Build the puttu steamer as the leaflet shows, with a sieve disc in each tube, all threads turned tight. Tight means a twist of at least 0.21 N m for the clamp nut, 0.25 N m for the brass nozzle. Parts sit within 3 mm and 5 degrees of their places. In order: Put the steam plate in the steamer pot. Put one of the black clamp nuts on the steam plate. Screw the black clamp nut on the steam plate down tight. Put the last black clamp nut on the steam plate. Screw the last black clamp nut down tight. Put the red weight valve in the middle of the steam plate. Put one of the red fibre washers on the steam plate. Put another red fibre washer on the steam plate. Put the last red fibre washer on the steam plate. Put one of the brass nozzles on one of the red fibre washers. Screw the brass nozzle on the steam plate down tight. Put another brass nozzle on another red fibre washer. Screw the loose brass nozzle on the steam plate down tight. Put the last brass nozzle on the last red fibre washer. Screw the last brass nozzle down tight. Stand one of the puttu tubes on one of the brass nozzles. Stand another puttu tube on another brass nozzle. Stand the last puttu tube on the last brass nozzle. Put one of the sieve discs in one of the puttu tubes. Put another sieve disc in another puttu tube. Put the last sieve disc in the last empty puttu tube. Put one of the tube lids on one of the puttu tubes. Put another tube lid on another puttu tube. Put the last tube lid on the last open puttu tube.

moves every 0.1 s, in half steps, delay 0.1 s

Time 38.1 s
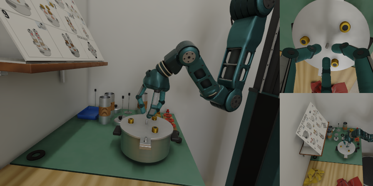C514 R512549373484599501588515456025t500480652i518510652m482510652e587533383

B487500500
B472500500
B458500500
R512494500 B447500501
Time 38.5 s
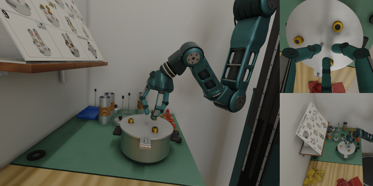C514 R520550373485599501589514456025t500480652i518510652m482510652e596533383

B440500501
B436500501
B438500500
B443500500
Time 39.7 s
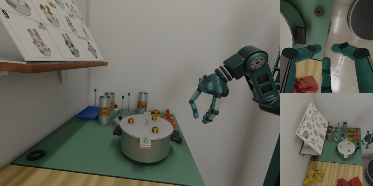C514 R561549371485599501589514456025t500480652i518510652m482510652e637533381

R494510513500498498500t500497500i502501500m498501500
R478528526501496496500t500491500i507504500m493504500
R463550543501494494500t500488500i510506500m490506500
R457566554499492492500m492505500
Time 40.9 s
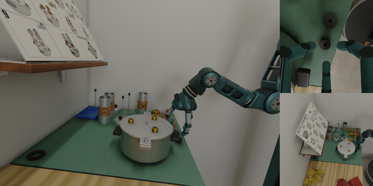C514 R549571389500600500592500462049t500467652i528516652m472516652e629532383

R500500500500500500500
hold
R498510500
R496526499
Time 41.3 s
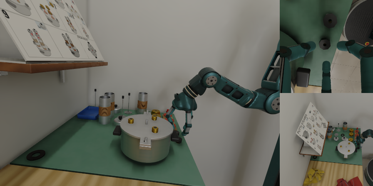C514 R549572389500600500592500462049t500467652i528516652m472516653e629532383

R496538499
R496542499
R498538498
R500534500
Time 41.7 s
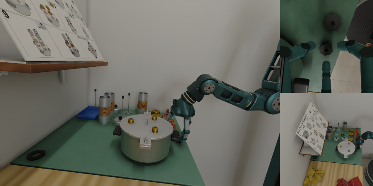C514 R548580389500600500592500462049t500467652i528516652m472516653e630532383

R500524500
R500512500
R500502500500500500500
hold
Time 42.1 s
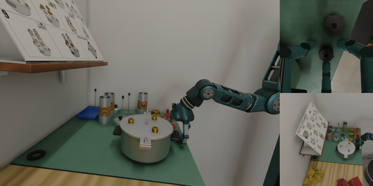C514 R549583389500600500592500462049t500467652i528516652m472516653e630532383

Rt500504500i496498500m504497500
hold
Rt500504500
Rt500504500i496498500m504497500
Rt500504500i496498500m504497500
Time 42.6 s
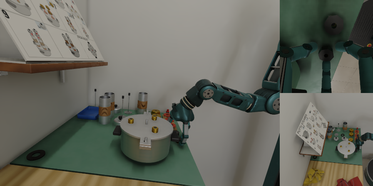C514 R548583389500600500592500462040t500471652i525514652m476514652e630532383

Rt500504500m504497500
Rt500504500i496498500m505497500
Rt500504500i496498500m505497500
Rt500504500i496498500m505497500
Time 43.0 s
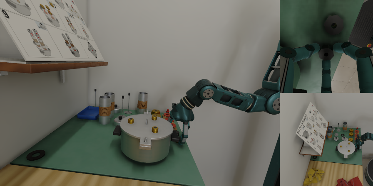C514 R548583389500600500592500462029t500477652i520512652m481511653e630532383

Rt500499500i499500500m501499499
Rt500504498i494497497m507496496
Rt500509496i488493494m513493493
Rt500514494i484491491m516491491
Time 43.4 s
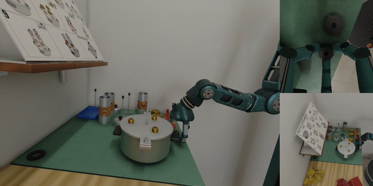C514 R548583389500600500592500462026t500477652i519511652m483510652e630532383

Ri485491492m515491492
R500494500i486492493
R500484500
R500478500m514491493
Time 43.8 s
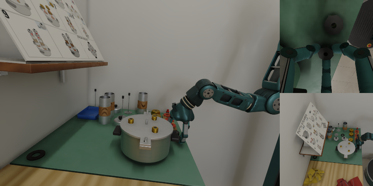C514 R548582389500600500592500462025t500478652i518510651m484509652e630532383

R500476500
R500482500
R500490500
hold
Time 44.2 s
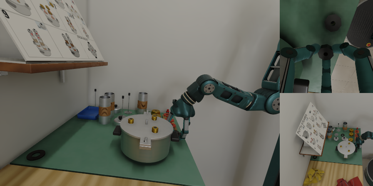C514 R548578389500600500592500462025t500478652i518510651m484509652e630532383

hold
Ri487491493m514491492
R499492504i487491493m514491492
R500476510498498500500i487491493m513491492
R492454524496500501500i487491494m513491493
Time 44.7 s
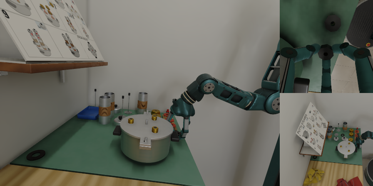C514 R548576390500600500593500462025t500478652i518510651m484509652e629532384

R480438538496502501500i488491494m513491493
R461428543498504502500i488491494m513491493
R446428540498506502500i487490493m513490492
R435430532500506500500i488490493m513490492
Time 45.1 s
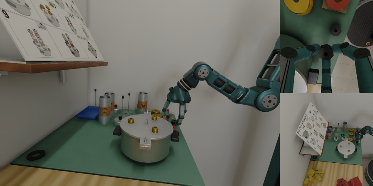C514 R541562398498600498592501460025t500478652i518510651m484509652e619530386

R429432523500506500500i488490493m513490492
R425434515502506500500i488490493m513490493
R422436510502508500500i488490493m513490493
R420440506502506500500i488490493m513490493
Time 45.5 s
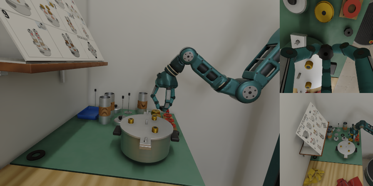C514 R526549402499600498590500456025t500478652i518510651m484509652e601522388

R421444504504506501500i488490493m513490492
R437464501504504501500i488490493m513490492
R464496500504504501500i488490493m513490492
R486516500i488490494m512490493
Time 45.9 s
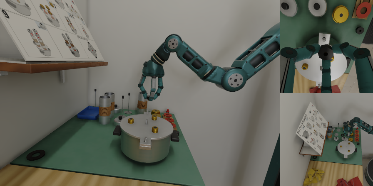C514 R513542402499600501588501453025t500478652i518510651m484509652e589513388

Ri488490494m512490493
Ri488489494m512490493
Ri488489493m512489493
Ri488489493m512489493
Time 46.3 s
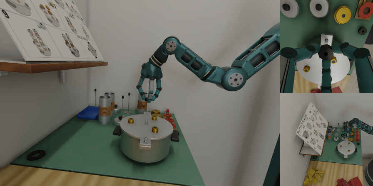C514 R513543402498600501588502452025t500478652i518510652m484509652e589514388

R500510500i488489493m512489493
R502524498i489489493m512489493
R504536497502500502500i489489493m512489493
R502536498t500514494i489489493m512489493
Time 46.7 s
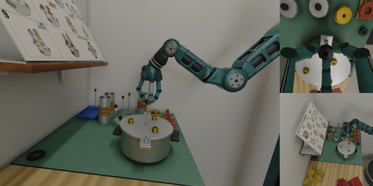C514 R513548402498600502588503452025t500478652i518510652m484509652e591515388

R502534498i489489493m512489493
R500526500i489489493m512489493
R500524500i489489493m512489493
R500522502i489489493m512489493
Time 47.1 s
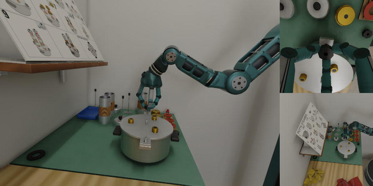C514 R513554402498600502588503452025t500478652i518510651m484509652e593517388

R500516500i489489494m511489493
R500508500i489489494m511489493
Ri489489494m512489493
Ri489489493m511489493
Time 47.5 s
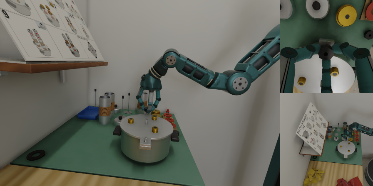C514 R513556402497600502588503452025t500478652i518510652m484509652e593517387

R500502502500498500500i489489493m511489493
Ri489489493m511489493
R500502502500500500500i489489494m511489493
R500502502500508500500i490489494m511489493
R498502500500524500500i490489494m511489493
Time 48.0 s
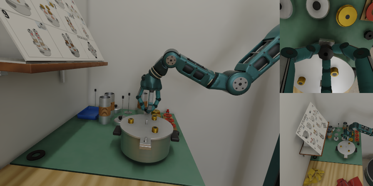C514 R513556402497600502588503452025t500478652i518510651m484509652e594517387

R498502500500536500500i490489494m511489493
R498502500500540500500i490489494m511489494
R498502500500540500500i490489494m511489494
R498502502502538500500i490489494m511489494
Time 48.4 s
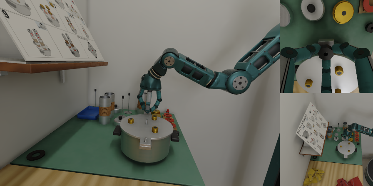C514 R513556402498600502576503436025t500478652i518510651m484509652e592516386

R498502502500538500500i490489494m511488494
R498502502500540500500t500514493i490489494m511488493
R498502502500540500500i490489494m511488493
R498502502502540498500i490488494m511488493
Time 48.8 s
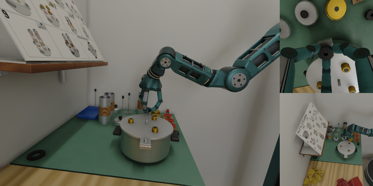C514 R513556402498600503553504415025t500478652i518510651m483510652e587512384

R498500502500540498500t500513494i490488494m511488493
R498502502500540500500i490488494m511488493
R498502502500538500500i490488494m511488493
R498500502502538500500i490488494m511488493
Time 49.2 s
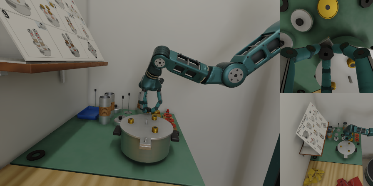C514 R513556402499600503528503404025t500478651i518511651m484510652e583508383

R496500503500540500500i490488494m510488493
R496502503500540500500i490488494m511488494
R499500504500540500500i490488494m510488494
R499500504500538500500i490488494m510489494
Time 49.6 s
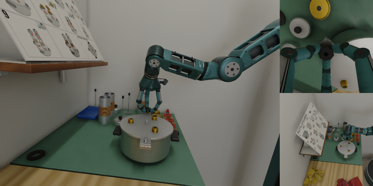C514 R513556402500600503504503400025t500478651i518511651m484509652e579504383

R497502505500538500500t500514494i490488494m510488494
R497502505500540500500i490488494m510488494
R497502505500540500500t500513494i490488494m510488494
R497502505500540500500i490488494m510488494
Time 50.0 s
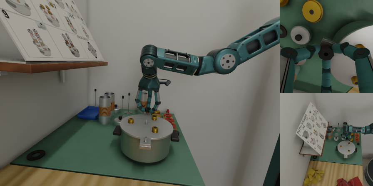C514 R513556402501600503473503404025t500478651i518511651m484510652e572495384

R497502505500530500500i490488494m510488494
R499502504500516500500i490488494m510488494
Ri490488494m510489494
Ri490488494m510489494
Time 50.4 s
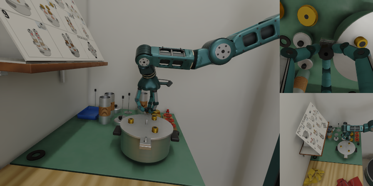C514 R513556402502600503456503410025t500478651i519511652m484509652e569490384

Ri490488494m510488494
Rt500507497i495494497m505494497
Rt500499500i499500500m501500500
Ri501500500m499500500
Rt500498500i501501500m499501500
Rt500498500i501501500m498501500
Rt500497500i501501500m498501500
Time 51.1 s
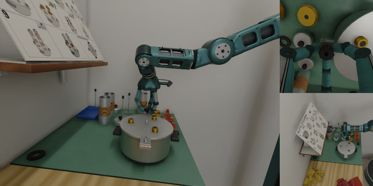C514 R512556402502600503456503410029t500476652i521512652m482510652e569490384

Rt500495501i505503500m492505500
Ri505503500
Rt500496501i505503500
Rt500498500i502501500
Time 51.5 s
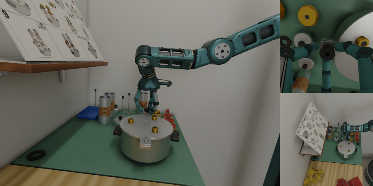C514 R513556403502600503456503410041t500472652i526515652m475514652e569490385

hold
hold
hold
R502496498496500501500
R504494497494500503500
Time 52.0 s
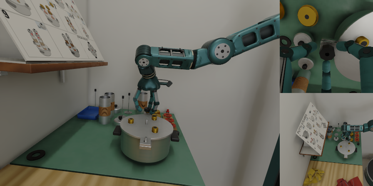C514 R512556402502600502456502410045t500470652i527516652m474515652e569491385

hold
R504498499
hold
hold
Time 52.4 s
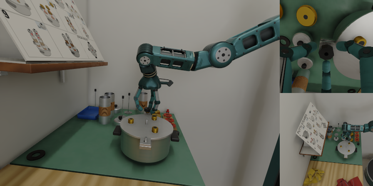C514 R513555402500600500456500410045t500470652i527516652m474515652e571493385

Rt500502500i498499500m502499500
Rt500502499i497498499m503498499
R500500500t500507498i492495497m509495497
R500500500500492500500t500501500i499499500m501499500
R498500500500454500500t500504499i495497498m505497498
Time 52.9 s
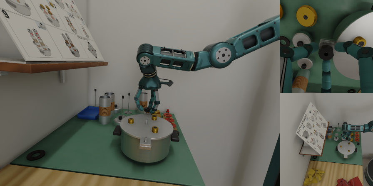C514 R513555402500600500458500409033t500475651i522513651m479512651e571494385

R500502498498414500500t500497502i503502502m496502502
R502502500500392500500t500497501
R502500502500386502500t500497501
R502500502500384502500
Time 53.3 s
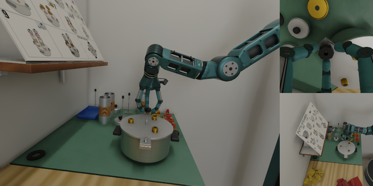C514 R513555402500600500525500403039t500472652i524514652m476514652e582508384

R502500502500386500500t500503500i498499500m502499500
R500500500500386500500t500505500i496498500m505497500
R500500502500394502500t500505500
R500500502500432502500t500505500i496498500m505497500
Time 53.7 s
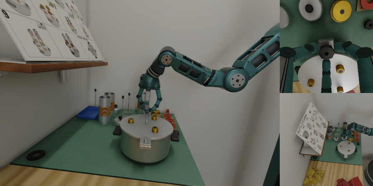C514 R513555402500600500587500450032t500476652i522513652m479512653e591515388

R500502502500472500500t500504500i496497500
R500500500t500502499i497498499m504498499
R500500500500508500500t500506497i491495495m509495495
R500502500500546500500t500511495i485491492m515491492
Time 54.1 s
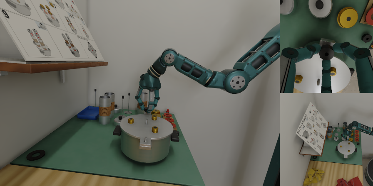C514 R513555402500600500591500460027t500478652i520511652m481511653e592516389

R500500500500586500500t500512495i484491492m516491492
R500500500500608500500t500508497i490494496m510494495
R500500500500614500500t500509496i489494495m511493494
R500498500500616500500t500510495i487493494m513492493
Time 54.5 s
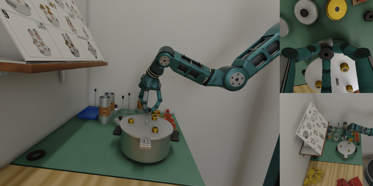C514 R513555402500600500545500411026t500479652i519511652m482510652e586511385

R500500500500616500500t500512495i486492493m515491492
R500500498502614500500
R500498500502606498500t500509497i489494495m511493495
R500498500500570498500t500503499i496498499m504498499
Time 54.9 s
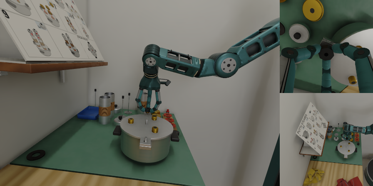C514 R513555402500600500468500405025t500479652i519511652m482510652e573497384

R500498500500530500500t500499500i501500500m499500500
Ri501501500m499501500
R502500500500490500500t500498500i501501500m498501500
R500500500498452500500t500498500i502501500m498501500
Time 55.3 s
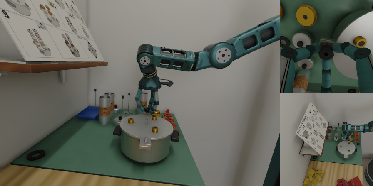C514 R513555402500600500458500409030t500477652i520512652m480511652e571494385

R500500498498412500500t500496499i503502499m497502499
R502500500500392500500
R502500500502386500500i502501500
R502500502502384500500t500499500m498501500
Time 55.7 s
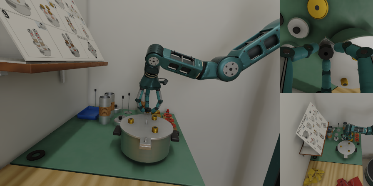C514 R513555402500600500525500403036t500473651i523513651m478513652e582508384

R500500502500386502500t500500501i500500501m501500501
R500502502498388502500t500502501i497498501m502499501
R500502502500394500500t500503501m503498501
R500500502500430500500t500504500i496498500m504498500
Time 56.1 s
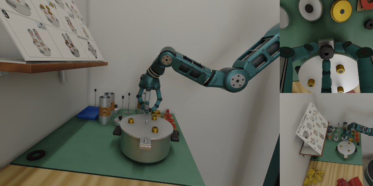C514 R513555402500600500586500450034t500475652i522513653m479512653e591515388

R500500502500472502500t500505500i495497500m504498500
Rt500501500i498499500m501499500
R500500500500508500500t500503499i494497498m505497498
R500502500500546498500t500506497i489494494m510494495
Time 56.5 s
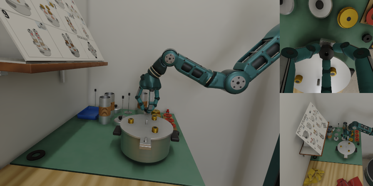C514 R513555402500600500591501459029t500477652i520512653m481511653e593516389

R500502498500586498500t500510495i485492492m514492492
R498500498500610500500t500507497i490494495m511494495
R498500500500614500500t500508496i489494494m511493494
R498498500502614500500t500509496i488493494m513493494
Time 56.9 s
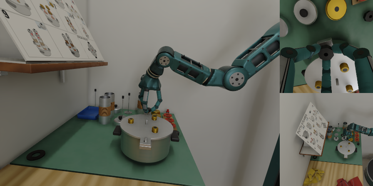C514 R513556402500600499545499411025t500478651i518510652m482510652e586511385

R498498500502616500500t500511496i486492493m514492493
R498498500502616500500
R500498500500608500500
R500498502500570498500t500511495
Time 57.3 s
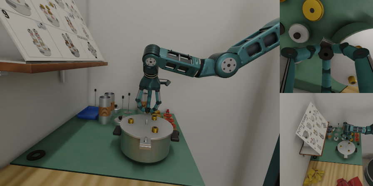C514 R513556402499600500468500405025t500479652i518510652m483510652e574497384

R500498502500530498500
Rt500509496i489493494m511493494
Rt500510495i487492493m513492493
Rt500508497i490494495m511493495
R500498500t500503499i496498499m504498499
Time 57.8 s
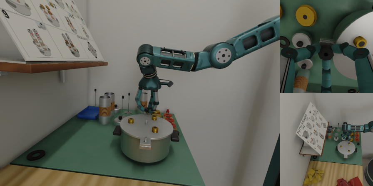C514 R513556402500600500456500410026t500478652i518511652m482510652e571493385

Rt500499500i501500500m499500500
Rt500499500i501501500
R500500500500492500500t500498500i501501500m499501500
R500500500500454500500t500498500i502501500m498501500
R502500500500412500500t500497500i503502500m497502500
